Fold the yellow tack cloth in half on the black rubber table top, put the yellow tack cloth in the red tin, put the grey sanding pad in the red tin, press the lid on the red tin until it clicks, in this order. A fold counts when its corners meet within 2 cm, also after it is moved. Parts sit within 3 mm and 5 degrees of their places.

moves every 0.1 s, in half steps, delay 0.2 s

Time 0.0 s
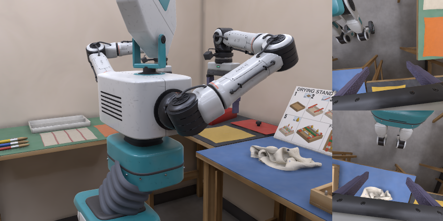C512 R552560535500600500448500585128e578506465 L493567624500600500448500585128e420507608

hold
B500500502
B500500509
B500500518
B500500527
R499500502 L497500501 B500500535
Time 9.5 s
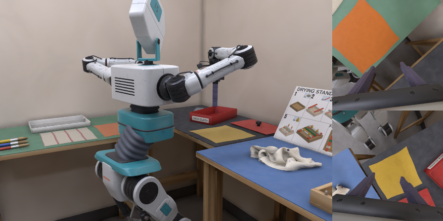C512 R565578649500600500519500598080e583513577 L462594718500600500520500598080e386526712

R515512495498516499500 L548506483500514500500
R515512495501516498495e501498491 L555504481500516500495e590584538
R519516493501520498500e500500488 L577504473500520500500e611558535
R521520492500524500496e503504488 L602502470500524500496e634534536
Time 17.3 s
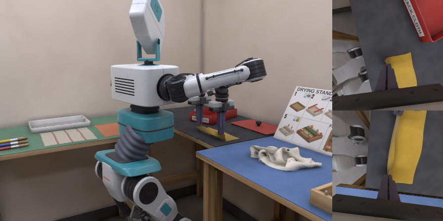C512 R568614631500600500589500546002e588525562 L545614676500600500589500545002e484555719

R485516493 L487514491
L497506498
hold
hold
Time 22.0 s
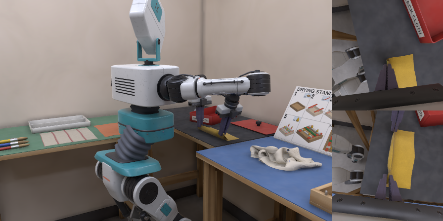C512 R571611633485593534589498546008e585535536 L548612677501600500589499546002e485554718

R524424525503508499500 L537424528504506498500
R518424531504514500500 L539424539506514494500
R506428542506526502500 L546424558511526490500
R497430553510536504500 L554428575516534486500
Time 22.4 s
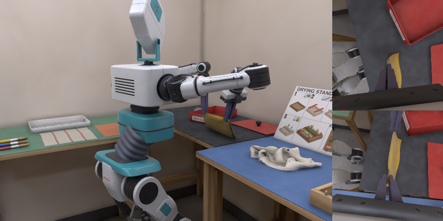C512 R577594638486592535590497544008e585529538 L555595682503600501590497543002e488545716

R491436563511540505500 L556436583520540484500e497454498
R486446570512542508500 L559444585522544483500e497460498
R484458577511542512500 L561454586527544484500e500470496
R485468583514542516500 L562466585529544485500e497480498
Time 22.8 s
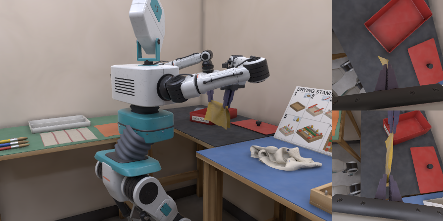C512 R578580647492590542597497524008e585522544 L564581695511599508596487524002e489535715

R486480588513540520500 L564478586530542486500
R486488596514540523500e497480567 L566486587535542487500
R489496602514538526500 L567496585536542488500
R492500609513536527500 L565498584536540488500
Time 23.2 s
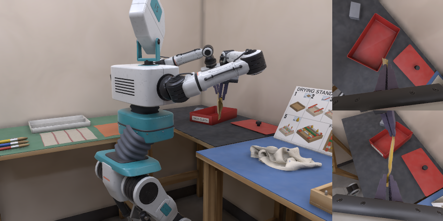C512 R574571666498585552599509490008e585516557 L579571716528593522596475484002e490530714

R495502613513534532500 L562502585537536490500
R498502615513530532500 L559502585536534492500
R504502616511526531500 L558502584534530495500
R506502613511524528500 L554502579531526496500
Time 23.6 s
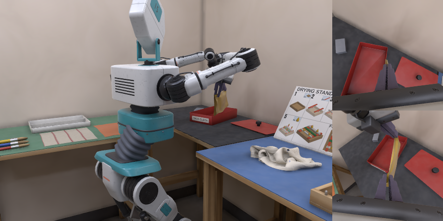C512 R572570690496580560588531465009e584516575 L593570734543583535584477451002e491531713

R507502593509518523500 L542502565525520497500
R506500565508512517500 L529502547518514497500
R502500534504508509500 L518500523511508498500
R502502511
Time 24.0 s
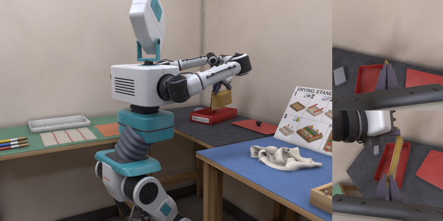C512 R573571713490574567573551454009e581522593 L604570751552574543572489432002e496534708

hold
hold
hold
hold
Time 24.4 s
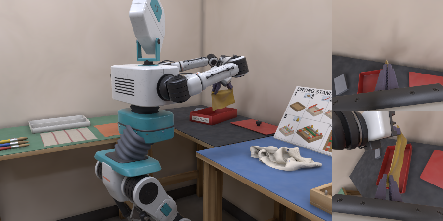C512 R573571718490572568569555452009e580524597 L606570754554571544569491428002e497534706

hold
hold
hold
hold
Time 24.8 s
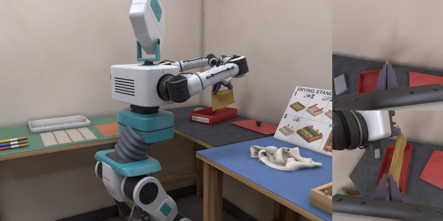C512 R573571718490573568569555452009e580524597 L606570754554571544569491429002e497534706

hold
hold
hold
hold
hold
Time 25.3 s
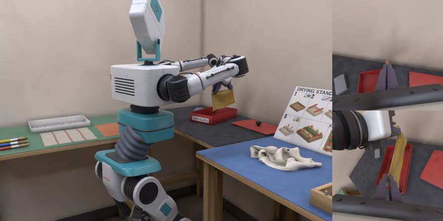C512 R573571718490573568569555452009e580524597 L606570754554571544569491429002e497534706

R497520501501498498500 L498522499
R494542501 L497544501
R493562503501498498500 L496566502500502500500
R493570503501498498500e504524505 L493576503502504501500e485530519
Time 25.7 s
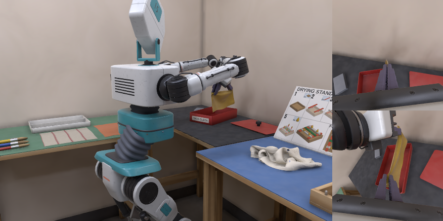C512 R573574718490572568570554453009e580524597 L606573754554571544569491429002e497535707

R488572507501498498500e501526510 L490580505
R482568513501496498500e496526517 L485574509
R475558520500496496500e490524527 L478564519499502502500
R469546526500496496500e485520531 L470554528501502503500
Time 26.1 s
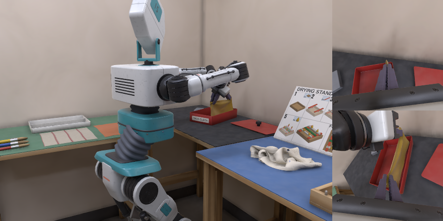C512 R571589719489572569571554455009e581530598 L604589755555571544568492427002e494542711

R465540530502496497500 L466546531
R465536532502496497500 L465542532502500501500
R465534532500496496500 L464542534
R462532533499494497500 L464538534502502501500
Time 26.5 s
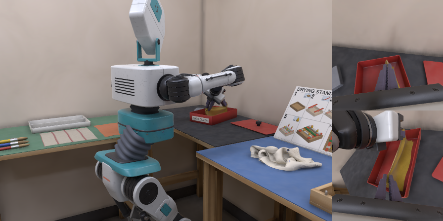C512 R564599725489572569574552458009e578535604 L598601761554572544568493427002e488548716

R462530533501494498500 L462538533
R465530532502496497500 L465536532
R471524527 L471530527501500503500
R478518519501498498510 L481520519501500503513
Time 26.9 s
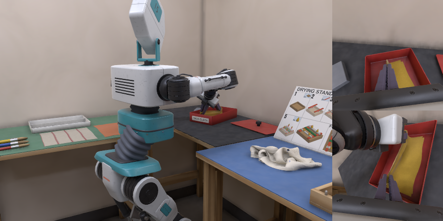C512 R556606733488572569577550461009e572540612 L589610768554572544567495426002e481552721

R490508508500498500507 L491510511500500500500
hold
L500500500
hold
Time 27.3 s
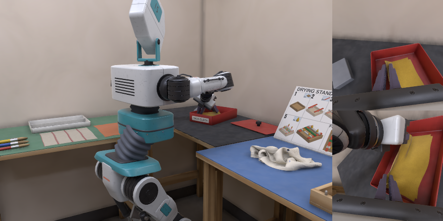C512 R552609736488572569578550462009e568543617 L586613772554572544567495426015e478555723

R502500501
R499498502501500498507 L498498499500500500507
R494490506 L492490505
R490476505500500500512 L485476509500500500505
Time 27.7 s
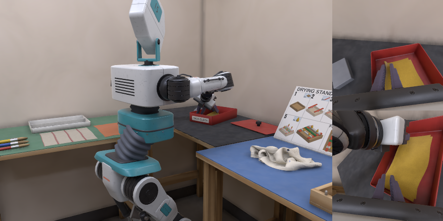C512 R552609736488572569578550462016e568543617 L586613772554572544567495426022e478555723

R496446491 L484446499
R506416475500500500516 L487416482500500500505
R514402466 L487400475
R510410469 L489410476
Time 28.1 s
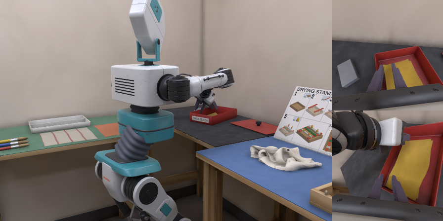C512 R552601735488572569578549462032e568539616 L583605772554572544567495426032e474552725

R506446483 L494446487
R502484494 L498482496
R500502500
hold
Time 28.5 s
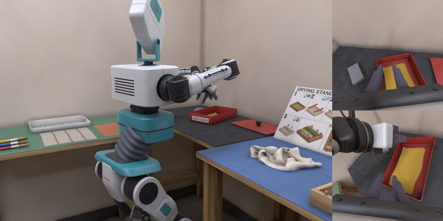C512 R553585730488571569578549462032e573528610 L581589768554572544567495426032e471544728

R502500494 L496500495499500502500
R508500469494498498500 L475498477496500507500
R515500439488498497500 L448492455490500512500
R520500409482496495500 L422486433484500518500
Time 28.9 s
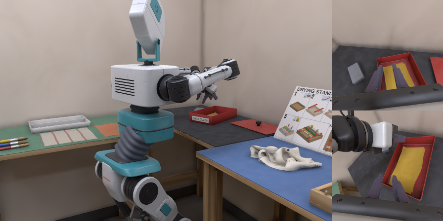C512 R554586729488572568578549462032e573528609 L580589767553573544567495426032e470544728

R526500389477496495500 L403486417480502523504e449466517
R528502378475494494500 L393490411478502527500e448466514
R527502375474494493505 L390494408477500528510e453474510
R529502376473494494500 L391498407477500528500
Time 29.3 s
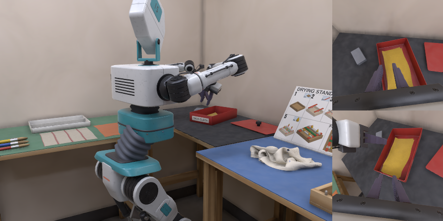C512 R559585708489581558581541458032e579522598 L562587752542584534567496426034e461540731

R528500378473494494510e513472432 L393498408477502528507
R527502375473494494500 L391500407477502528500
R527502375473494494505 L391500407477500528507
R527502375473494494500 L391500407476500530500
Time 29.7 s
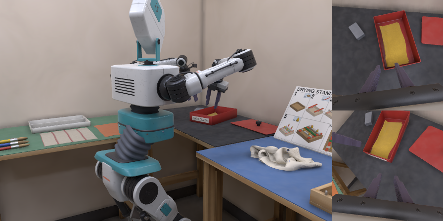C512 R565585681492591541585528455042e583516582 L539586732525595520567498426049e451535733

R529500376474494493505 L394500409477500528504e473494502
R529500376474496493500 L412500425480500523500e478492500
R529500373473496494506 L437498446486500517500
R530500375473494494500e493494436 L466500471491500511500
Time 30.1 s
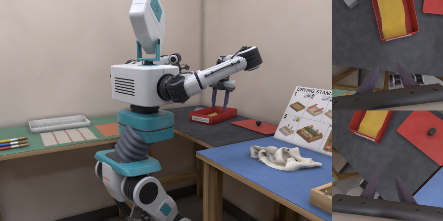C512 R571586654495597524588516454052e584514566 L516586713506600505568500426060e443534734

R529500381473494494500e491496440
R522500402477496495500e492500452
R516500430483498496500e495502463
R510500462
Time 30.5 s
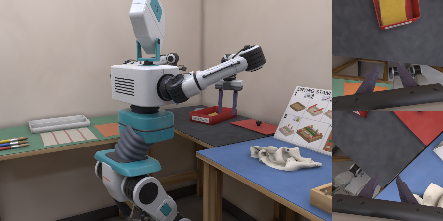C512 R577585628499600506590504456058e583513551 L510586707500600500568500426060e441534734

R503500488496498500503
hold
L500500500
hold
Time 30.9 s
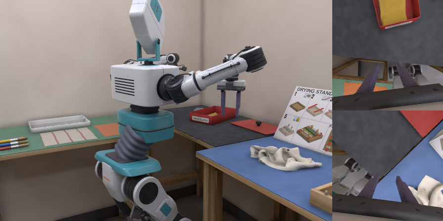C512 R578585621500600500590500457058e582513546 L510586707500600500568500426060e441534734

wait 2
B500500496
B500500484
B500500467
R502500497 L501500498 B500500452
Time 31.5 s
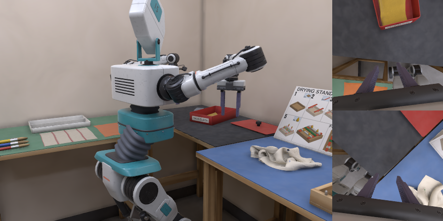C512 R578585621500600500590500456061e582513546 L510586707500600500567500426060e442534734

L504500498 B500500441
B500500434
B500500434
R498500499500502500500 B500500439
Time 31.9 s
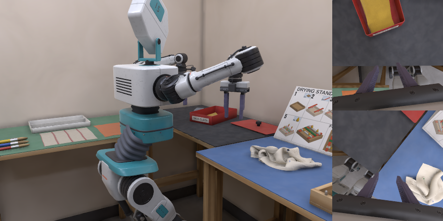C512 R580585605500600500583500445061e574513531 L524586700500600500557500418060e460534736

B500500448
B500500461
R501500503 L499500502 B500500478
hold
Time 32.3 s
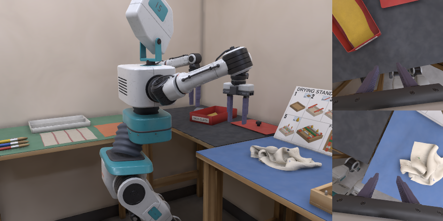C512 R578585584500600500571500430061e558513511 L541586687500600500540500409060e485534735

R501500503500498500500 L498500503
hold
hold
hold
